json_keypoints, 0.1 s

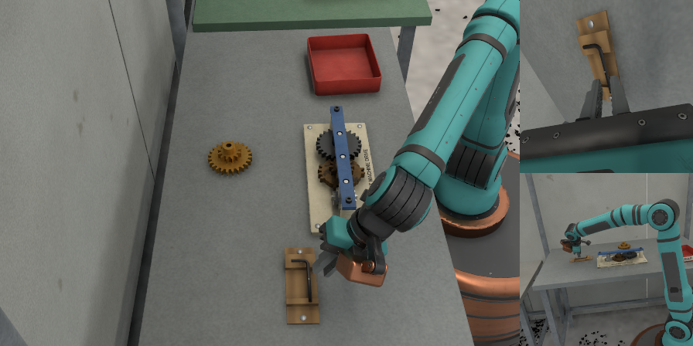R 463 590 61, 50 6 -87, -86 -11 -50, 14. Camera 469 1198 971, 11 -67 -73, -99 -13 -4
{"arm": {"points": [403.8, 582.1, 165.0, 477.8, 591.3, 69.4, 448.8, 587.7, 52.6]}}

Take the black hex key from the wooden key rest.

{"arm": {"points": [412.2, 583.8, 151.7, 486.1, 593.0, 56.2, 457.2, 589.4, 39.4]}}
